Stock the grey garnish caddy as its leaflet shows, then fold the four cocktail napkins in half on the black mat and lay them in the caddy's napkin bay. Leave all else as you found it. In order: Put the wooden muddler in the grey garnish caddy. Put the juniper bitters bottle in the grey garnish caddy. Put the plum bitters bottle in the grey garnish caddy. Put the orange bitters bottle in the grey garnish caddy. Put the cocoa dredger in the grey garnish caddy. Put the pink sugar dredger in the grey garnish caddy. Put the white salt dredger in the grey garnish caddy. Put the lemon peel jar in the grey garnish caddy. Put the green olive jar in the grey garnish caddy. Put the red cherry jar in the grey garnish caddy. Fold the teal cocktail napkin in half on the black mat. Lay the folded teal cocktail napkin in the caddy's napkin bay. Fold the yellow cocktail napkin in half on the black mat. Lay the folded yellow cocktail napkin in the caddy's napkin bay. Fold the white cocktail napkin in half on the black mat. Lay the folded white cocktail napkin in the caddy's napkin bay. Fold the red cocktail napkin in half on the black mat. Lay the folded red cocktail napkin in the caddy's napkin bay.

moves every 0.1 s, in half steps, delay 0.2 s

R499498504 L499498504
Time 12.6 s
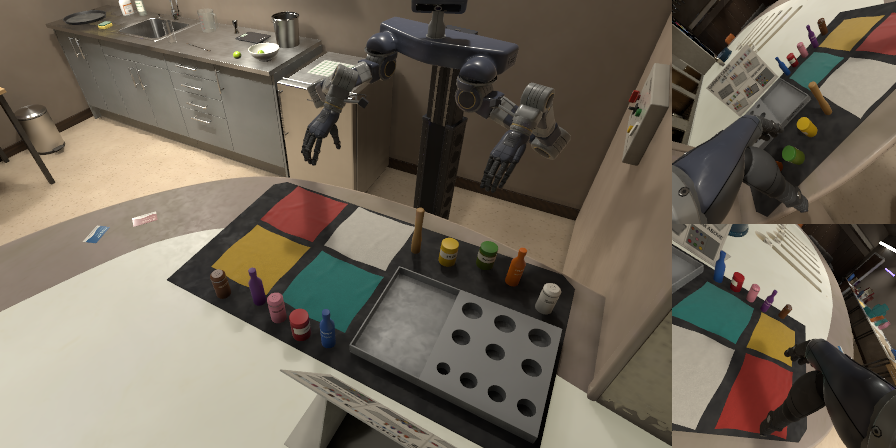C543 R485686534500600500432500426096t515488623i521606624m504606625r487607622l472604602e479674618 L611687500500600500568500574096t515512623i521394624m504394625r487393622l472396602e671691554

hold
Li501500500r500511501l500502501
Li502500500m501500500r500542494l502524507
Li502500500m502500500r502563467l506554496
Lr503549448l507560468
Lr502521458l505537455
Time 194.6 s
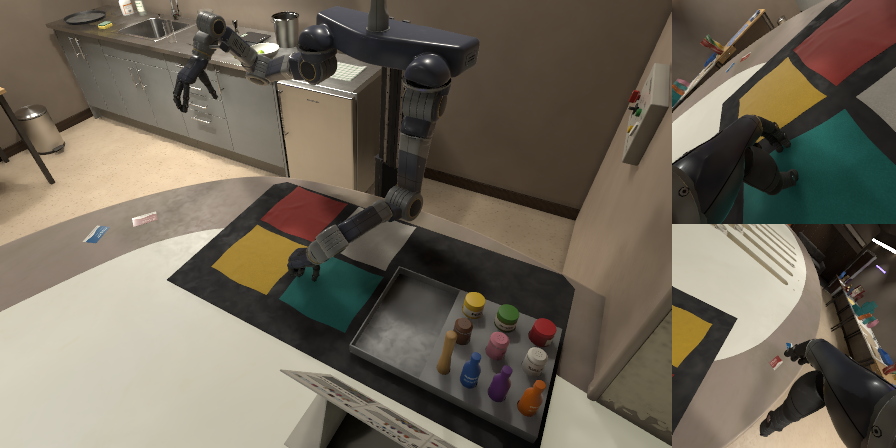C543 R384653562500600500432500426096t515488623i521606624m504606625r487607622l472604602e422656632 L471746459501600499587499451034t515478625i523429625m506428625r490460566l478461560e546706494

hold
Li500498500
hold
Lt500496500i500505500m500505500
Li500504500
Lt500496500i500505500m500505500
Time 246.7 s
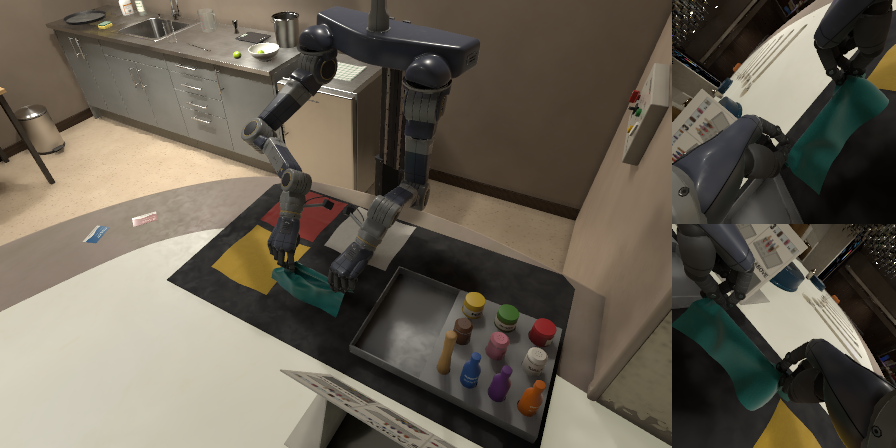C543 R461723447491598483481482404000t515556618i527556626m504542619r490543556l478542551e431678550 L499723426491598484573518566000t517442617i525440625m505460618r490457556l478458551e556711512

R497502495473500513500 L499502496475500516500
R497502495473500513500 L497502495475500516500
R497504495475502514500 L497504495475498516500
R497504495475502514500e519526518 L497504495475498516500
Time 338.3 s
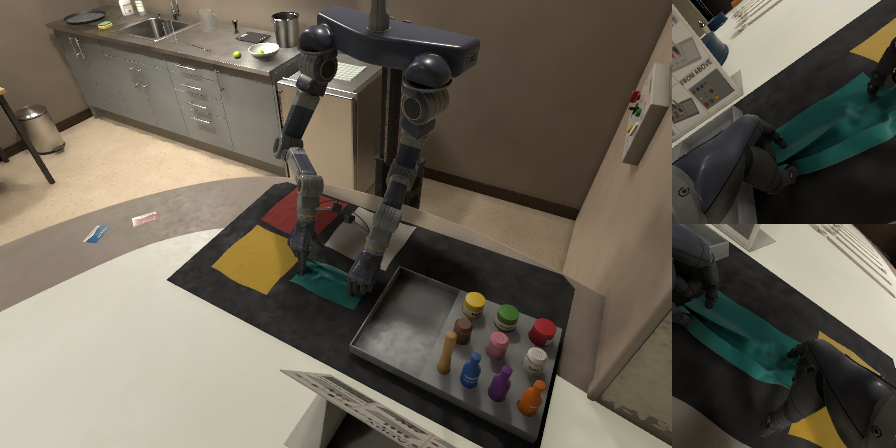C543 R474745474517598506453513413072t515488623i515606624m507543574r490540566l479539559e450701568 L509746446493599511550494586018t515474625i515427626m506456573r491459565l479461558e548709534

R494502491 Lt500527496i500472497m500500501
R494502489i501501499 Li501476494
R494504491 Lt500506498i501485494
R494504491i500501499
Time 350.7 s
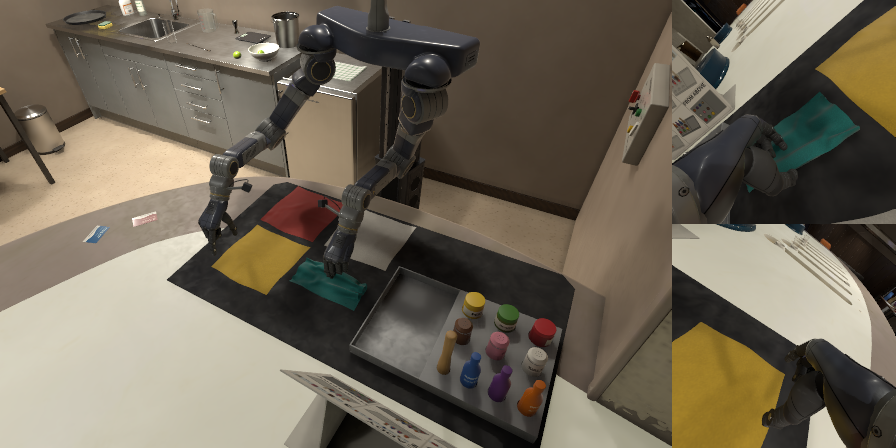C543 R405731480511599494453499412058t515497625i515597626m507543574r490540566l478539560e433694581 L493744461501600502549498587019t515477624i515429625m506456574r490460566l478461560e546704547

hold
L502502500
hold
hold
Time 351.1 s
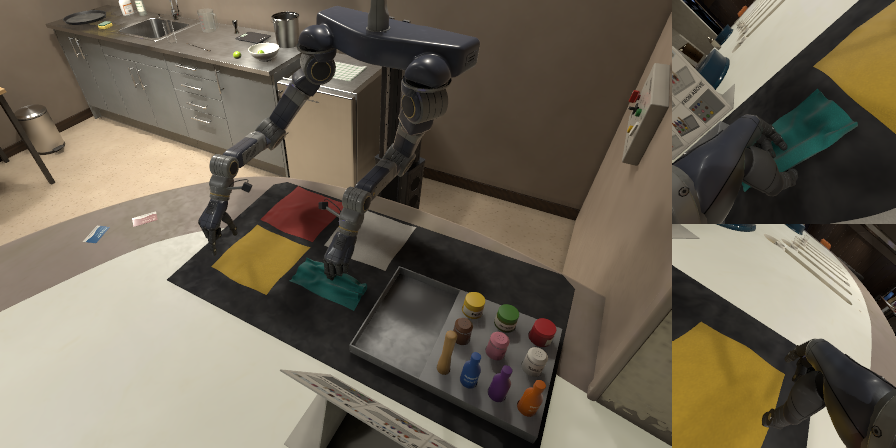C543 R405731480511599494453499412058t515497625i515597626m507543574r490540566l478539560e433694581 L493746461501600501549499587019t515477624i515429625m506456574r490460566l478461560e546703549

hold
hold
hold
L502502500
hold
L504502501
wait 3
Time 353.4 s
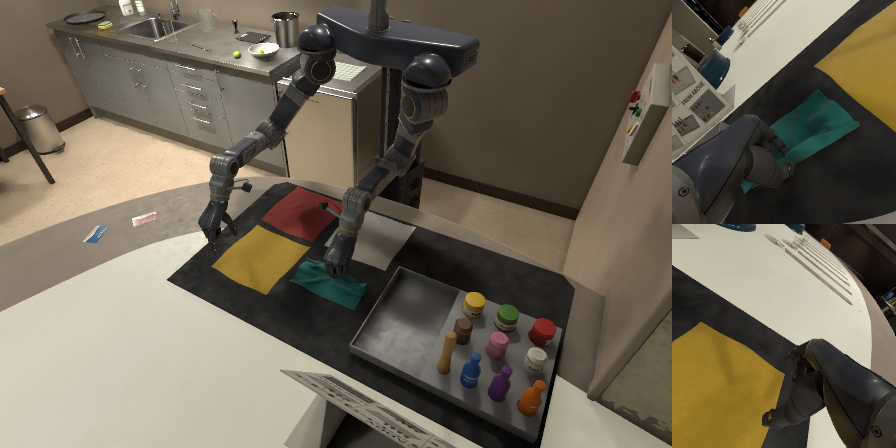C543 R405731480511599494453499412058t515497625i515597626m507543574r490540566l478539560e433694581 L493746460500600500549500587000t515465624i516442626m506456574r490460566l478461560e546703549

Lt500496500i501507499
L503502505t500495500i501507498
Lt500494500i500503499
L502502500t500493498i500506498
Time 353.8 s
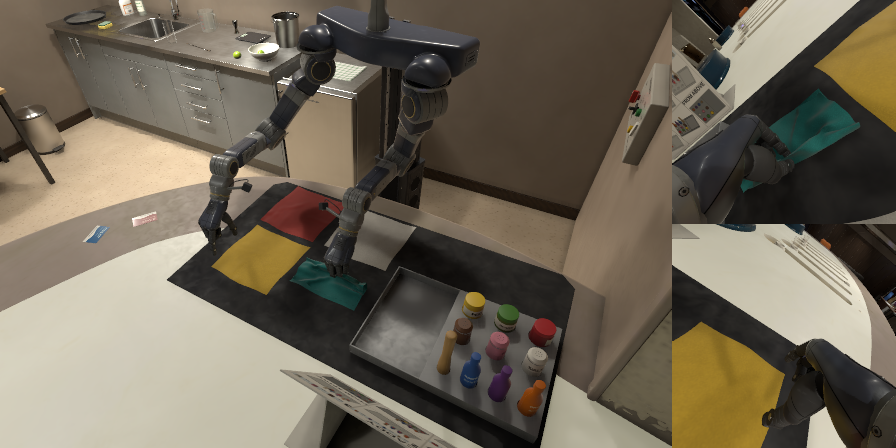C543 R405731480511599493453499412058t515497625i515597626m507543574r490540566l478539560e433694581 L493746460500600500549500587000t515461625i517446626m506456574r490460566l478461560e546703549

L502504500t501486495i502514495m500500498r500500498l501500498
Lt502478491i504522491m500500497r500500497
L504502501t503475489i505524489m500500497r500500497l501500497
Lm500500497r500500497
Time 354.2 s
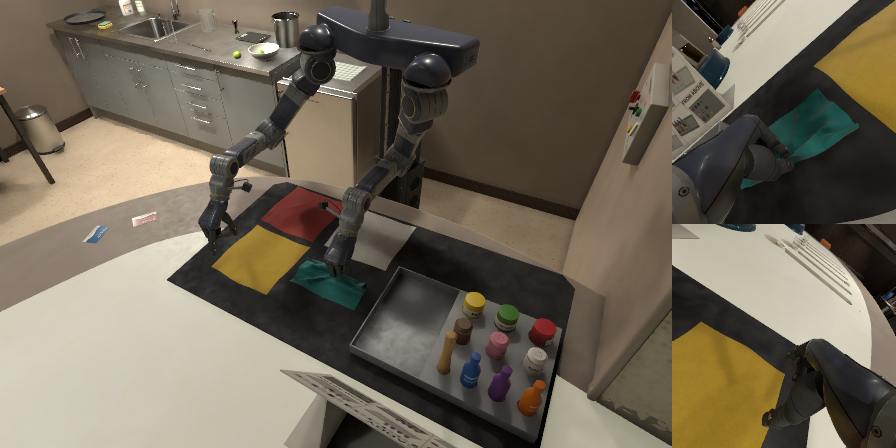C543 R405731480511599493453499412058t515497625i515597626m507543574r490540566l478539560e433694581 L493746461500600500549500587000t515462625i517448626m506456573r490460565l479461559e546703549

Lm500500497r500500497l501500498
Lm500500497r500500497l501500498
Lm500500497r500500497l500500498
Lm500500497l500500498
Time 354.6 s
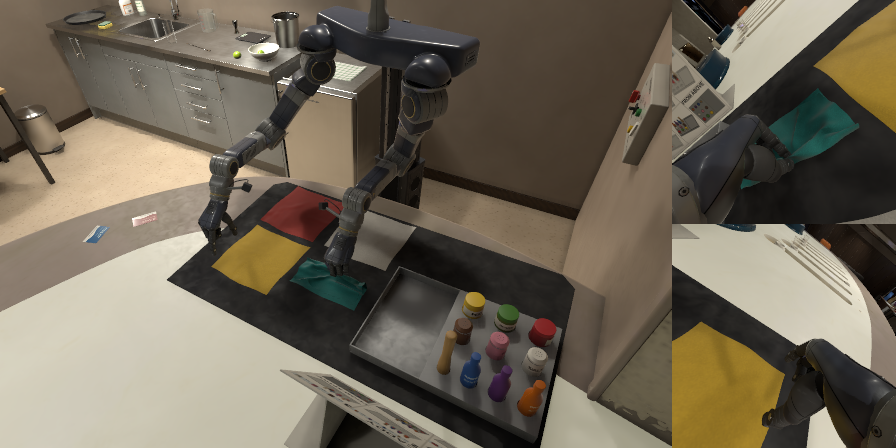C543 R405731480511599494453499412058t515497625i515597626m507543574r490540566l478539560e433694581 L493746461500600500549499587000t515461625i516448626m506456569r490460562l479461556e547703549

L502504502m500500497r500499497l500500498
Lm500500497l500499498
Lm500499498
L502502500m500499498r500499499l500499499
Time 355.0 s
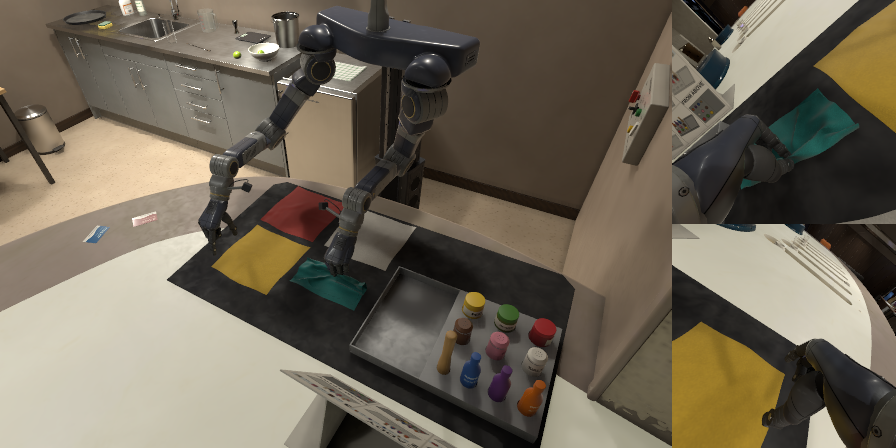C543 R405731480511599493453499412058t515497625i515597626m507543574r490540566l478539560e433694581 L493746461500600500549500587000t515461625i516448626m506456565r490460558l479460553e546703549

Ll500499499
Lr499499499
Lr499499499l500499499
Lr500499499
Lr500499499
hold
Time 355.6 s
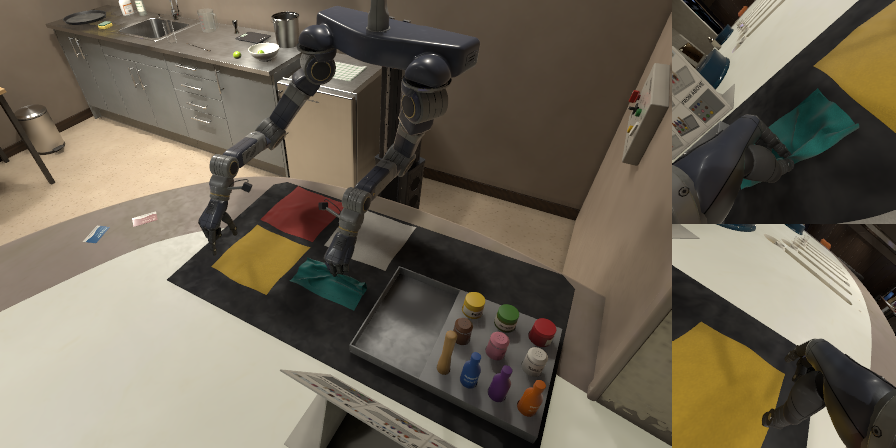C543 R405731480511599493453499412058t515497625i515597626m507543574r490540566l478539560e433694581 L493746461501600500549499587000t515461625i516448626m506455562r490458556l478458551e546703549

hold
Le509504494
L504504503e525512484
Le535516476
Le536514472
Le531512473
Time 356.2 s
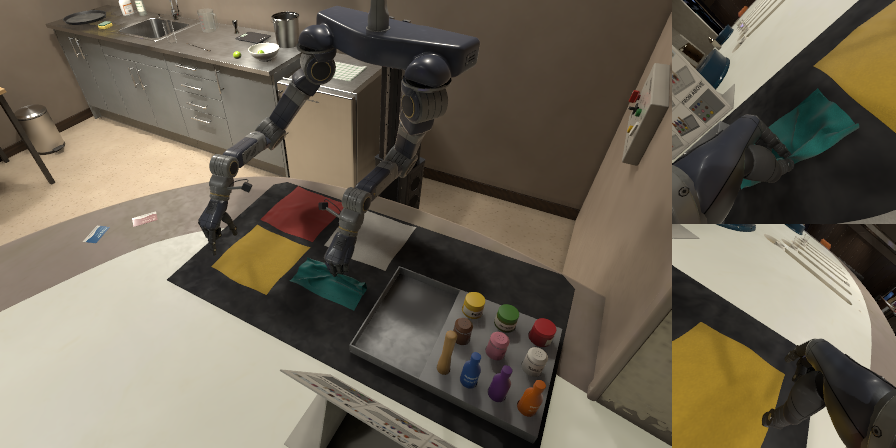C543 R405731480511599493453499412058t515497625i515597626m507543574r490540566l478539560e433694581 L493746461501600500549500587000t515461625i516448626m506455562r490457556l478458551e549704547

L502502500e527510475
L502498500e521508477
L502492500e514506482
L500484500
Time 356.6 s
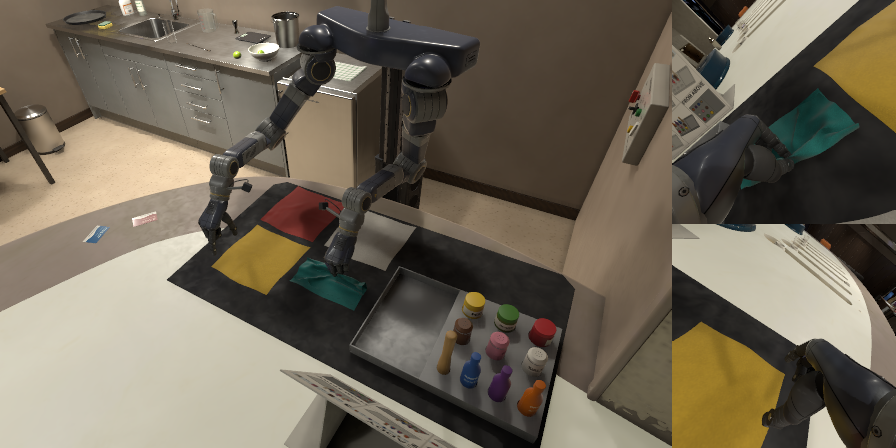C543 R405731480511599493453499412058t515497625i515597626m507543574r490540566l478539560e433694581 L493746461500600500549499587000t515461625i516448626m506455562r490457556l478458551e557707541

L498478498
L499472496
L501470494
L499470494
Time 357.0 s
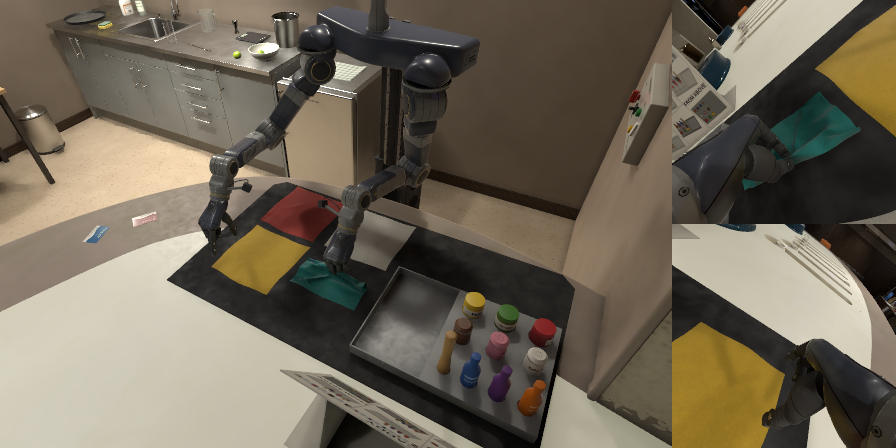C543 R405731480511599494453499412058t515497625i515597626m507543574r490540566l478539560e433694581 L493743460501600501549499587000t515461625i516448626m506455562r490457556l478458551e558708539

L497468493500504500500
L496464489500508500500
L497460485500510502500
L495460483498510502500
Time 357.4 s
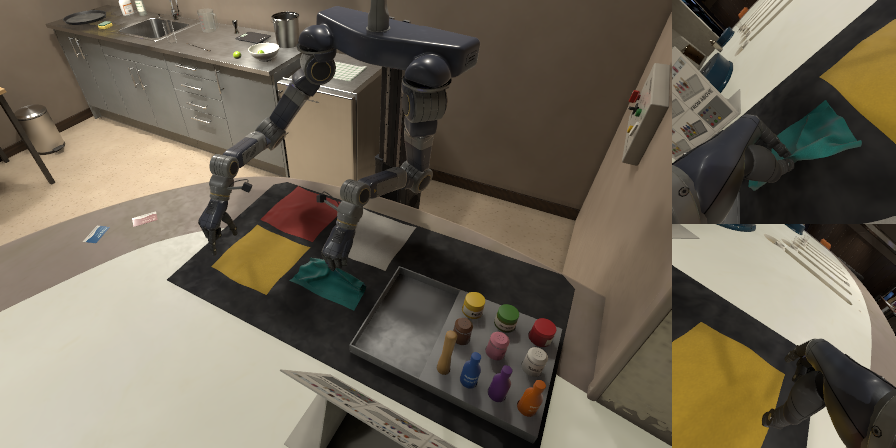C543 R405731480511599494453499412058t515497625i515597626m507543574r490540566l478539560e433694581 L492736458501600500551499586000t515461625i516448626m506455562r490457556l478458551e560710529

L495460485498512502500
L495460485500512502500
L495462483500514502500
L497468485500522502500
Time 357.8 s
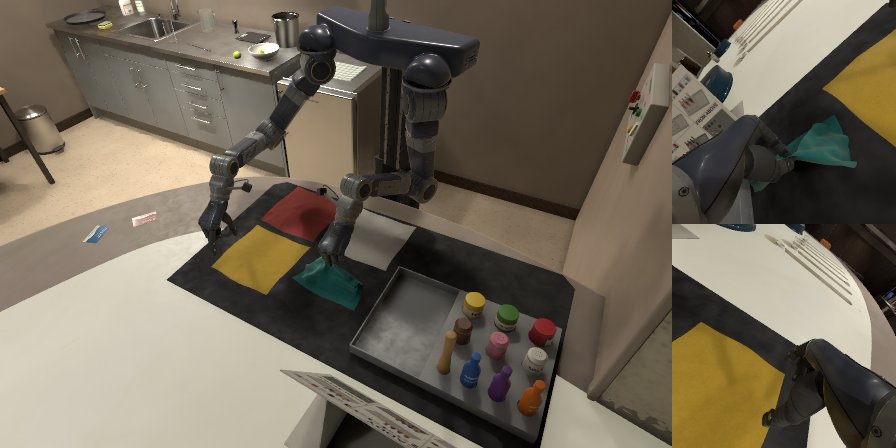C543 R405731480511599494453499412058t515497625i515597626m507543574r490540566l478539560e433694581 L490728455500600499557501582000t515461625i516448626m506455562r490457556l478458551e562711520

L498474487500528502500
L498476487500530500500e514492448
L498478489500532500500e517488444
L500480490500532500500
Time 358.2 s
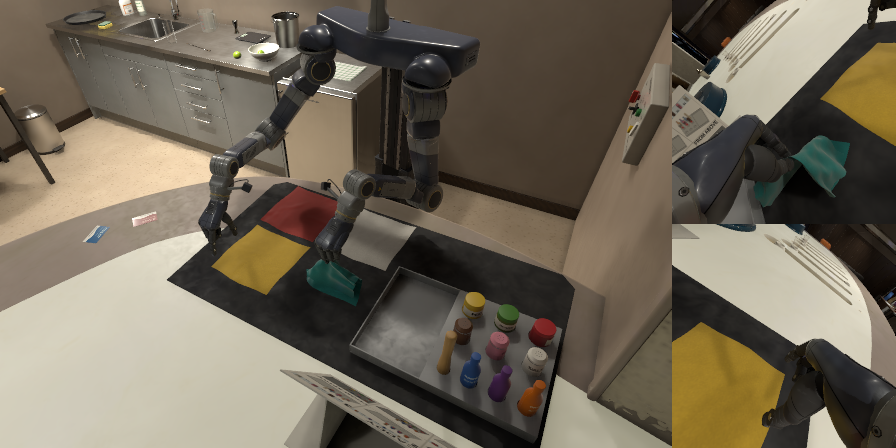C543 R405731480511599494453499412058t515497625i515597626m507543574r490540566l478539560e433694581 L489721451499600499569502573000t515461625i516448626m506455562r490457556l478458551e564710508

L500482490500530500500
L500484492500524500500
L501486494500520502500
L501490496500516502500
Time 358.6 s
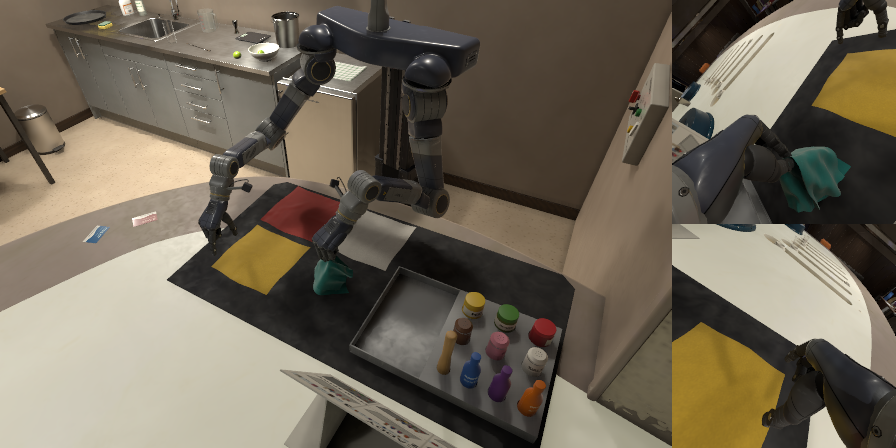C543 R405731480511599494453499412058t515497625i515597626m507543574r490540566l478539560e433694581 L488716448499600499585502552000t515461625i516448626m506455562r490457556l478458551e567707495

L500492498500510500500
hold
hold
hold
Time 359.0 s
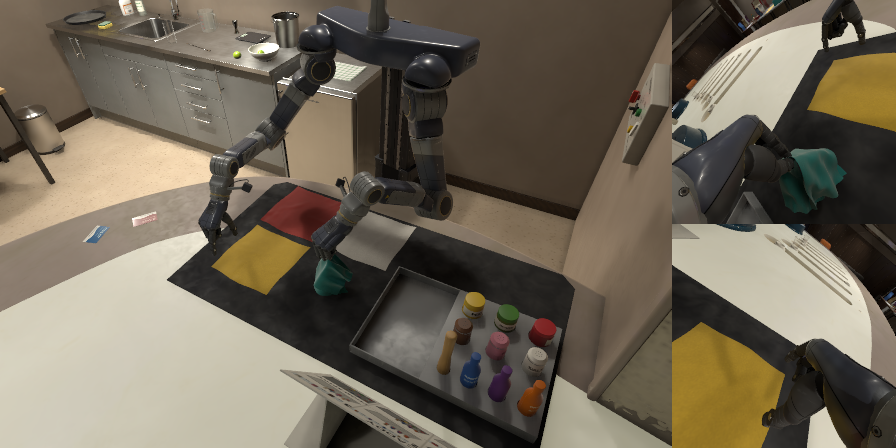C543 R405731480511599494453499412058t515497625i515597626m507543574r490540566l478539560e433694581 L488715447498600499590502544000t515461625i516448626m506455562r490457556l478458551e568706492

hold
hold
hold
hold
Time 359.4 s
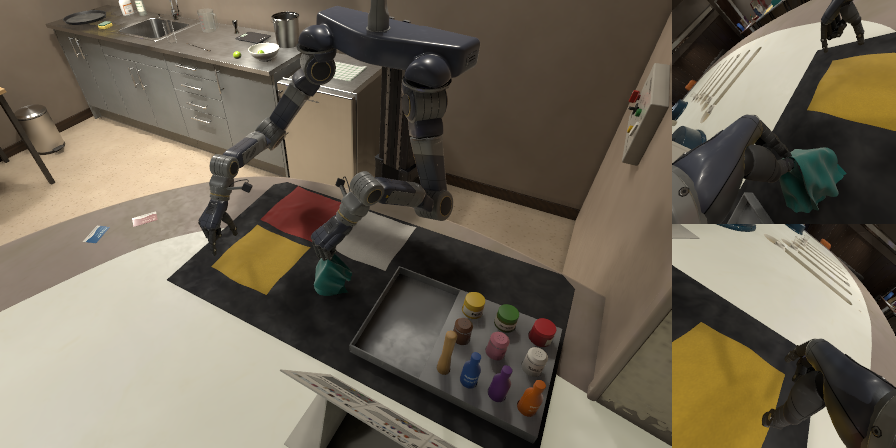C543 R405731480511599494453499412058t515497625i515597626m507543574r490540566l478539560e433694581 L488715447498600499590502544000t515461625i516448626m506455562r490457556l478458551e568706492

L499494496500494500500
L496488491500488500500
L490482486500480500500
L487478481500474500500
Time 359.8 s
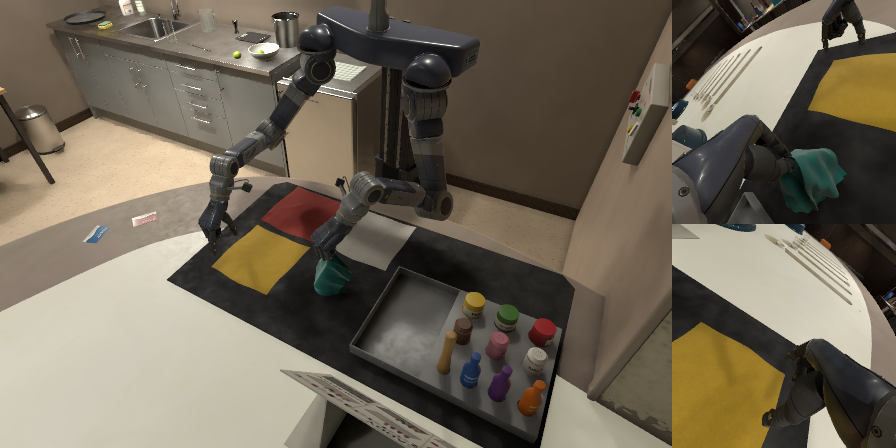C543 R405731480511599494453499412058t515497625i515597626m507543574r490540566l478539560e433694581 L488714447498600499589502545000t515461625i516448626m506455562r490457556l478458551e568705492

L484480477500470500500
L484482475500470500500
L482488474500470502500
L483496472500472502500
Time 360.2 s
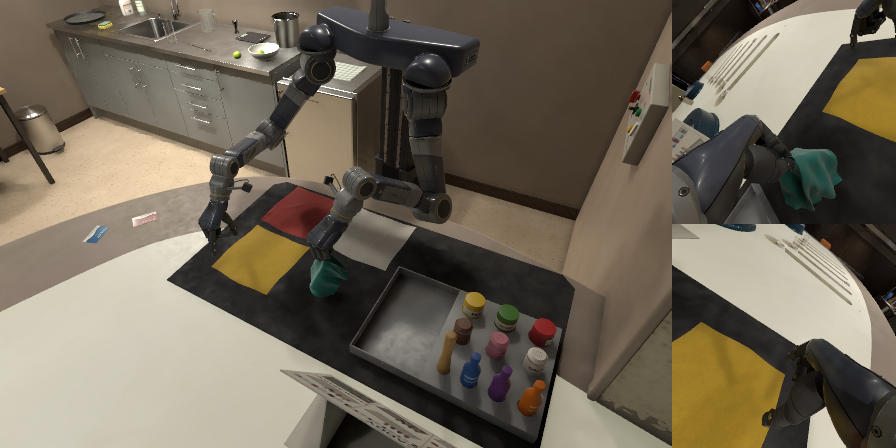C543 R405731480511599494453499412058t515497625i515597626m507543574r490540566l478539560e433694581 L485710443499600499579501561000t515461625i516448626m506455562r490457556l478458551e565703485

L481502470498472500500
L481502470498470500500
L483504472500470500500e479484474
L486506477500474500500
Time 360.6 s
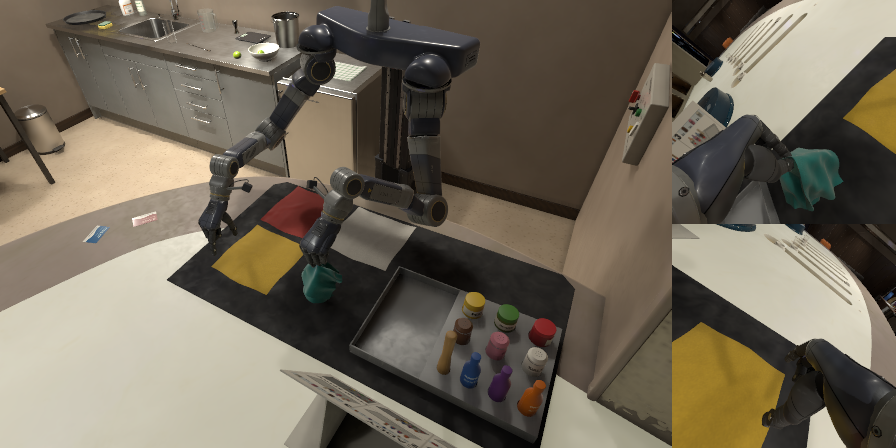C543 R405731480511599494453499412058t515497625i515597626m507543574r490540566l478539560e433694581 L481709436499600499564502577000t514461625i516448626m506455562r490457556l478458551e560701480

L494516491500484500500
L502522502
L505520507
L505514507
